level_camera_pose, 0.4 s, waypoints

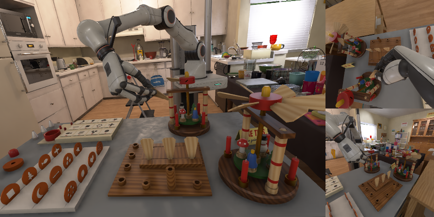R -59 150 598, 75 58 31, -13 59 -79, 0, tips 21 55 176, 34 74 178, 9 76 178, -14 61 79, -31 59 72. Base. Camera 371, -3 35 94, 100 8 0
R485538399575558531487559421000t500500500i500500500m500500500r500500500l500500500 B500500500

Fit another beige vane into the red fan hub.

R488532412593522529502577437000t501509497i499495499m500497498l501499501
